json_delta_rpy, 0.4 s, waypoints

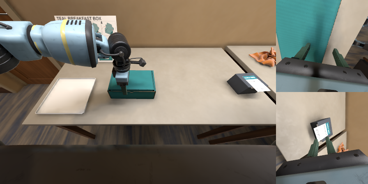R 444 -676 164, 71 7 -71, 70 5 71, 25. L 500 63 103, 0 0 -100, -100 2 0, 76. Base. Head 0 55. Camera 199 -1 480, 57 0 -82, 0 -100 0

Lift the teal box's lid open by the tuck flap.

{"right": {"position": {"x": 28.6, "y": 92.8, "z": 32.1}, "rotation": {"roll": 3.6, "pitch": 5.5, "yaw": 1.5}, "grip": 0.16}, "left": {"position": {"x": 0.3, "y": -34.6, "z": 18.8}, "rotation": {"roll": -0.1, "pitch": -5.5, "yaw": 0.1}, "grip": 0.63}, "base": {"forward": 0.1, "left": -0.1, "turn_left": 0.0}}
